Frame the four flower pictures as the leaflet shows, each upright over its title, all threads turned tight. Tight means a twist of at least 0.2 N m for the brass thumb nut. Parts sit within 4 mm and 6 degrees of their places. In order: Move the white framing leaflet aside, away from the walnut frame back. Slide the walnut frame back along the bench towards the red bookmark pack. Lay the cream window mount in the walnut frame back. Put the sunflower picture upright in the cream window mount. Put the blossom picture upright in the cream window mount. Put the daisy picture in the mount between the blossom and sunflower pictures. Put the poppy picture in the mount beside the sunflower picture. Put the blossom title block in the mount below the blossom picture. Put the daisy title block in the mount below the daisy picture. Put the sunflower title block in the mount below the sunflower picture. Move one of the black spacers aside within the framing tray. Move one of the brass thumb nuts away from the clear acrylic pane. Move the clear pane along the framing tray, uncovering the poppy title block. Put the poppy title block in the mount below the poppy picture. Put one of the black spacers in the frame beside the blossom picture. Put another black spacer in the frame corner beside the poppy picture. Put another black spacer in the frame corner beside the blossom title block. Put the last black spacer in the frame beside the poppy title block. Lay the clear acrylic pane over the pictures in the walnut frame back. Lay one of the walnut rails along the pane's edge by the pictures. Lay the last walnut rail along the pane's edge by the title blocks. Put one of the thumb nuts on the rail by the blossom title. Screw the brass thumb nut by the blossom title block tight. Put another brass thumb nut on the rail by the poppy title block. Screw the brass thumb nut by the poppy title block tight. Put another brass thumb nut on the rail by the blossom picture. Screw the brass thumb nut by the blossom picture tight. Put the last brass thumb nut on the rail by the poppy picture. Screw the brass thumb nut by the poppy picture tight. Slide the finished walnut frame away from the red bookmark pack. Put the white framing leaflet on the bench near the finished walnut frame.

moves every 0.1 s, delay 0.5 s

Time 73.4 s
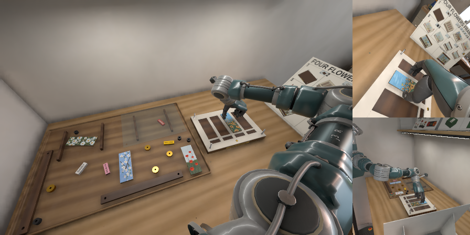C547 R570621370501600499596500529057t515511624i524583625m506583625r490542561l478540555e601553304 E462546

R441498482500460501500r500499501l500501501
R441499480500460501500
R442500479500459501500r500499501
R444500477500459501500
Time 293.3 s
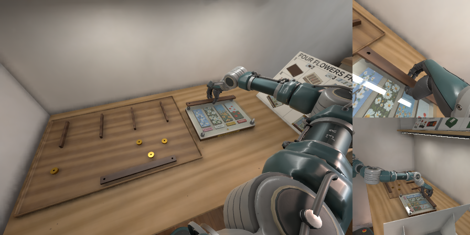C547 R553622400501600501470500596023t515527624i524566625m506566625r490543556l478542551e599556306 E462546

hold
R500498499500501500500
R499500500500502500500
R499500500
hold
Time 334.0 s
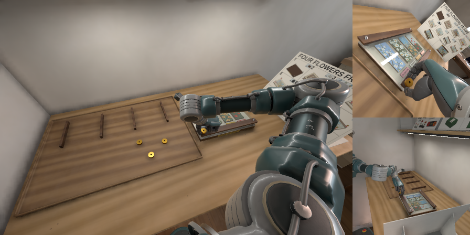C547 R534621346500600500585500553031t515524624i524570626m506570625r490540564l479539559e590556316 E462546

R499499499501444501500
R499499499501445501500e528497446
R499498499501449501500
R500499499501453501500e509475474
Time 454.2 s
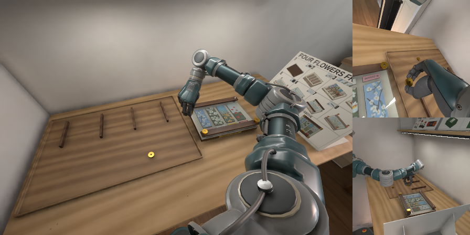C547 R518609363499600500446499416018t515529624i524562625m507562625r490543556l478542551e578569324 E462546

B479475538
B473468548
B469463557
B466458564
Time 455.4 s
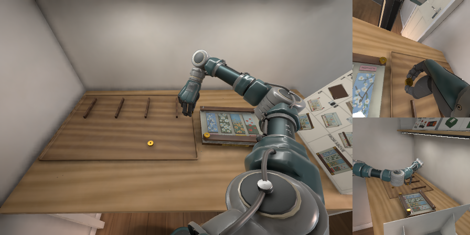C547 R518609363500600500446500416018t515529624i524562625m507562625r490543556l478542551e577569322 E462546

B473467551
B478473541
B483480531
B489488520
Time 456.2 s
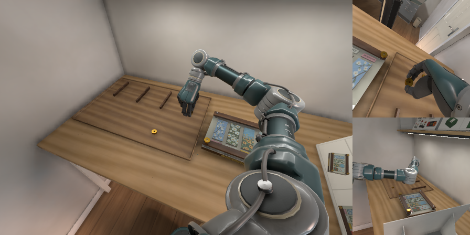C547 R518609363500600500447500416018t515529624i524562625m507562625r490543556l478542551e576569323 E462546

hold
R514499502500494500500
R527499506500489500500
R533499508500487500500
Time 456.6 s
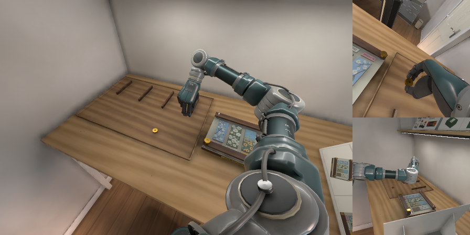C547 R518609363500600500447500415018t515529624i524562625m507562625r490543556l478542551e577569324 E462546

R533499508500486500500e501495500
R531499508501486500500e502483502
R531500508501486500500e502476503
R533501508500486499500e501475502
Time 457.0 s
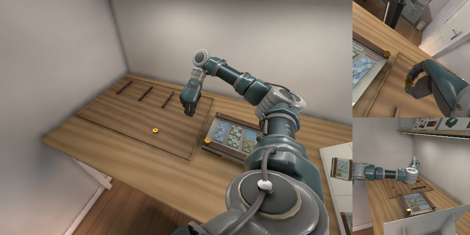C547 R522609364500600500451500413018t515529624i524562625m507562625r490543556l478542551e578569324 E462546

R533502508500487499500i499494498e499477503
R534505508500486500500
R535509508500485500500e498489503
R528513506500488499500
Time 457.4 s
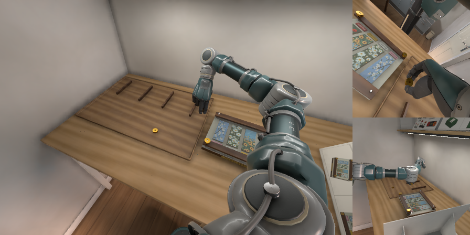C547 R536609368500600500470500405018t515529624i524562625m507562625r490543556l478542551e579565324 E462546

R517513504501493499500e497497503
R508511500
hold
hold
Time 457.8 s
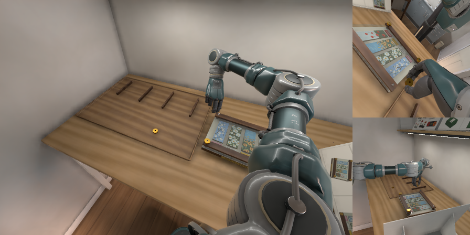C547 R550612372499600499490499400018t515529624i524562625m507562625r490543556l478542551e579557324 E462546

R499499498500499500500
hold
hold
R499502500
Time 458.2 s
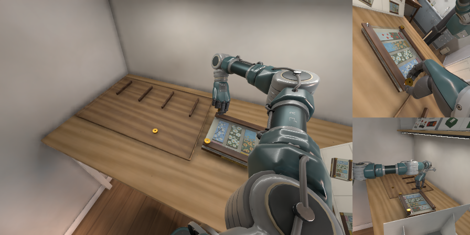C547 R557617374500600500499500400018t515529624i524562625m507562625r490543556l478542551e579555325 E462546

R499504501
R499504500
R499503498
R499502497
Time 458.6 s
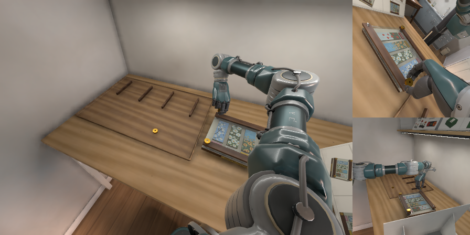C547 R557617374500600500500500400018t515529624i524562625m507562625r490543556l478542551e579555325 E462546

R499501497
R499501497
R499501498
R499501498
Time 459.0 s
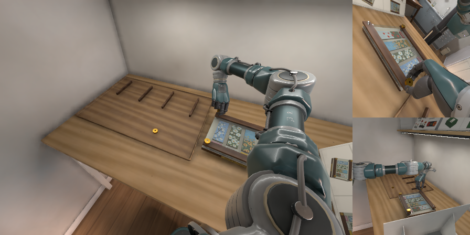C547 R557619375500600500500500400018t515529624i524562625m507562625r490543556l478542551e578555325 E462546

hold
hold
hold
R500501499
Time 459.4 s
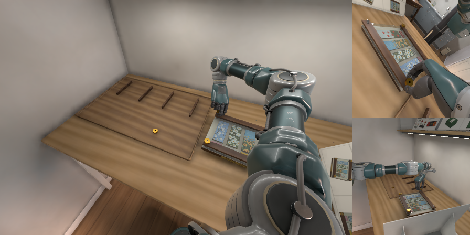C547 R556620374500600500500500400018t515529624i524562625m507562625r490543556l478542551e578555325 E462546

R500503499
R500502499
hold
hold
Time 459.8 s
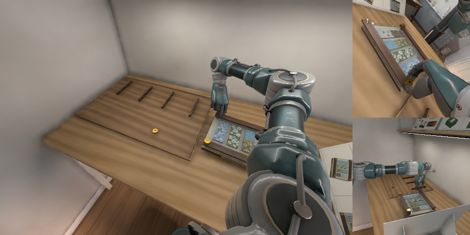C547 R556620374500600500500500400018t515529625i524562625m507562625r490543556l478542551e578556325 E462546

hold
hold
R500500499501525500500t501514496i498493497m499492497
R500500499501550500500t501515496i498493498
R500500498501559500500
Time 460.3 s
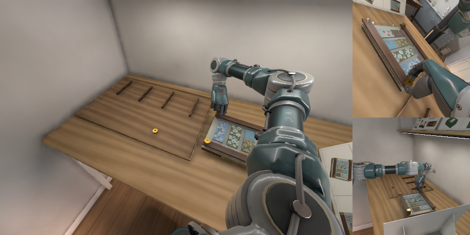C547 R556621375500600500500500400018t516529625i524562625m507562625r490543556l478542551e577556326 E462546

R500500498500560500500i499492498
R500500498500560500500
R500500498501560501500
R501500497501561501500
R501500497501560501500
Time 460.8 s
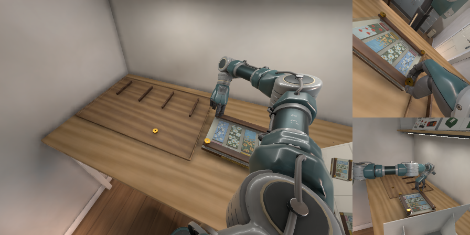C547 R556621375500600500455501411017t515530624i524562625m506561625r490543556l478542551e581557323 E462546

R501500497500554500500
R500500497500549500500
R500501497501544500500e516503471
R501500496501538500500
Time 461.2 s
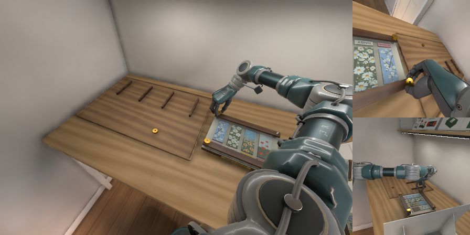C547 R557621375501600500402501478017t514529624i524561625m506561625r490543556l478542551e596555310 E462546

R500500496501533500500t504514496
R500501496500532499500
R500501496500531500500
R499501496500531500500e502503497
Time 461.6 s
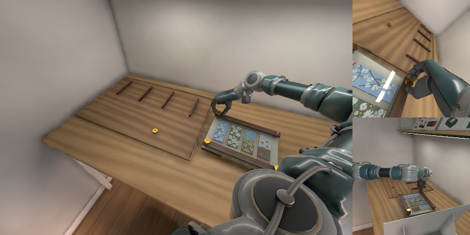C547 R557621375501600499411501546017t513530624i525561625m506562625r490543556l478542551e607550294 E462546

R499501496500531499500e502516499
R499501496500532499500t504512497i497491497m500491497e500520504
R499501496499539499500
R499501497499548499500
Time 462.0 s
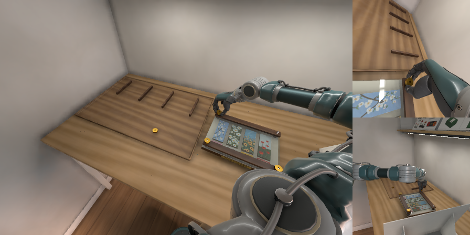C547 R557620375500600500451500587016t514531624i525562625m506562626r490543556l478542551e610548287 E462546

R499501497499555498500
R500501497499559498500
R500501497499560498500
R499500498500560498500
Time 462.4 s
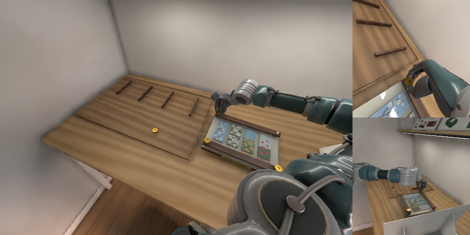C547 R557620375499600501490499599016t515531624i525563625m506563626r490543556l478542551e610552286 E462546

R499500498499560499500t499513496m500493497
R499500498499560499500
R499500498499545498500t500506499i499496499m500497499
R499500498499521499500t501500500i500501500m500501500
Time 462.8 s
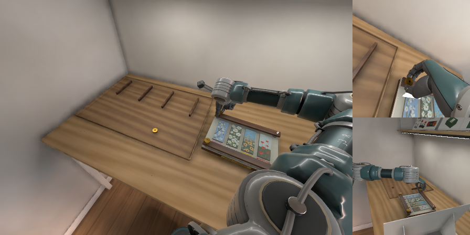C547 R557620375499600501571500571017t517530625i524563625m506561625r490543556l478542551e603554300 E462546

Rt501499500i500502500m500501500
Rt501499500i500502500m500502500
Rt501499500i500502500m500502500
Rt500497500i500503500m500503500
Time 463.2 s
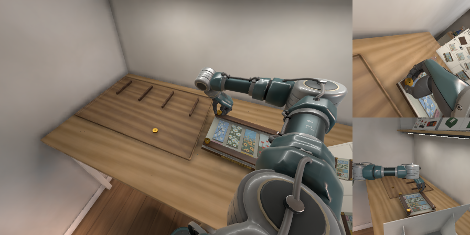C547 R557621375499600501600501501017t516529625i524562625m506561625r490543556l478542551e589556317 E462546

Rt499495500i500506500m500507500r500499502l500500502
Rt498497500i500504500m500506500r500498506l501498505
Ri500501500r500498504l501497504
Rr500498506l501498504
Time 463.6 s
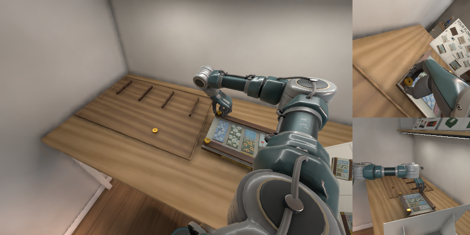C547 R557621374500600500598500482021t517528625i524565625m506562625r490543556l478542551e586557319 E462546

Rr500499505l500500503
Rl500500503
Rr500500502
hold
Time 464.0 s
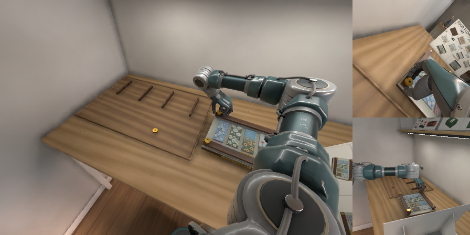C547 R557621374500600500598500482031t516524625i524570625m506569625r490542558l478541553e586557319 E462546

Rr500500501l501500501
R501498499500486500500
R502498500500464500500
R502498499501450500500
R500498498501446500500
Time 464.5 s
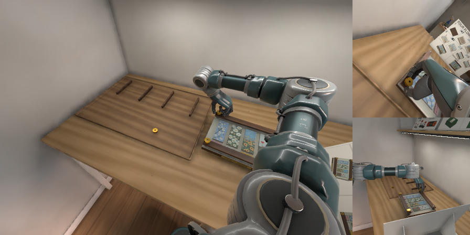C547 R557621374500600500598500482031t516524625i524570625m506570625r490540565l478539559e586557319 E462546

R499499498500445500500
R499499499500444500500
R499499499500444501500e529492458
R499499498500445501500
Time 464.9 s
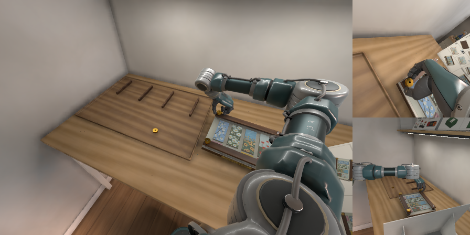C547 R557620374500600500600500507031t516524625i524570625m506570625r490540566l479539560e590556316 E462546

R499499498501449501500
R499500498501454501500e509485479
R499500498500458501500e504480488
R500499499500464501500e499480497
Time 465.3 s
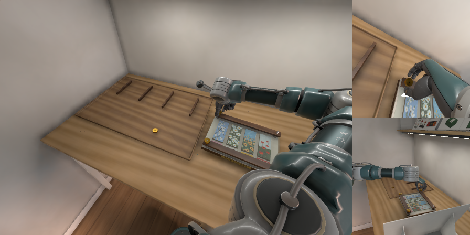C547 R557620375501600500564500577031t515524625i524570625m506570625r490540566l479539560e602553302 E462546

R500499501501469502500
R500499501501471501500
R500498500501474501500
R499499499500484501500
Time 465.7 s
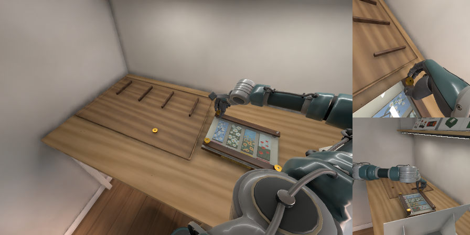C547 R557620375501600500494501600031t515524625i524570625m506570625r490540566l479539560e609549289 E462546

hold
hold
hold
R499499499
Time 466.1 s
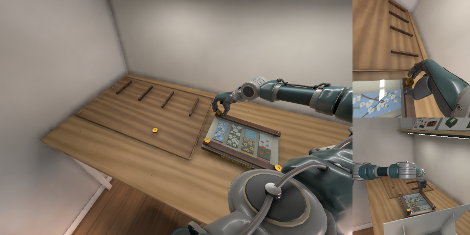C547 R557620375501600500443500582031t515524625i524570625m506570625r490540566l479539560e609544288 E462546

hold
R498499500
hold
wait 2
R500499500500486499500e500513503
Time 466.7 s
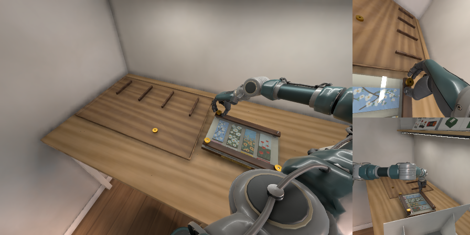C547 R557620375500600500436500577031t515524625i524570625m506570625r490540566l479539560e609545288 E462546

R500500501500471499500e498524509
R500499502500464500500
R500499500500458500500
R499499499500451500500
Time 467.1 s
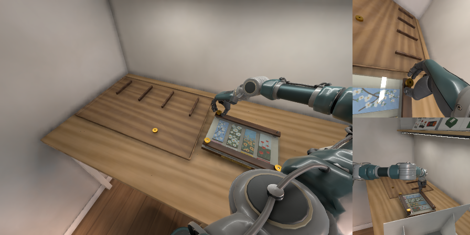C547 R556620375500600500436500577031t515524625i524570625m506570625r490540566l479539560e609545289 E462546

R498499499500447500500
R499500499500445500500
R499500498500445500500
R499500498499445500500e462504541
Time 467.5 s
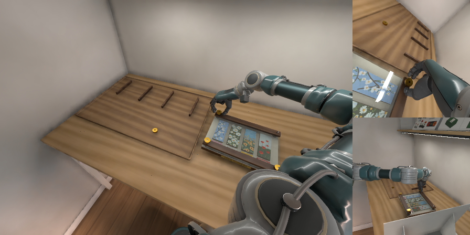C547 R557620376501600500411501545031t515524625i524570625m506570625r490540566l479539560e608552292 E462546

R500499498499445499500
R501498498500445498500
R501500497500445498500
R501500498500446499500e475499518
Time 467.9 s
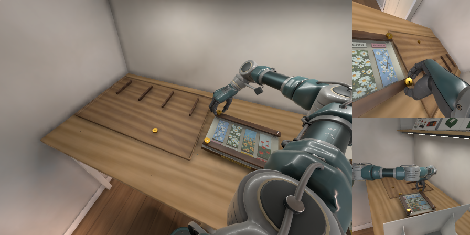C547 R557620376500600501402500478031t515524625i524570625m506570625r490540566l479539560e598555307 E462546

R500500498499463499500
R500500498500484498500
hold
hold
